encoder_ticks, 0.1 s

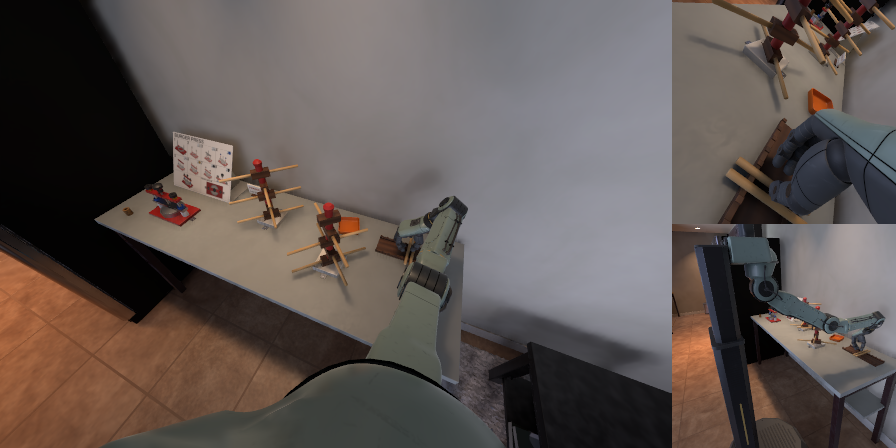R joints 9 53 42 29 -94 -98, 759 -18 57, 8 -14 -99, 1 99 -14, 18, tips 19 37 148, 31 74 150, 8 75 150, -13 49 80. Torso joints 596. Base. Head 23 46. Camera 104 32 798, 64 27 -72, 39 -92 0
2151,2646,2521,2383,976,931,18,19,37,148,31,74,150,8,75,150,-13,49,80,596,0,0,2048,2309,2570

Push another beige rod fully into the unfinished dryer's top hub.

2148,2649,2481,2381,1009,915,18,20,37,148,31,74,150,8,74,150,-13,49,80,596,0,0,2048,2310,2570
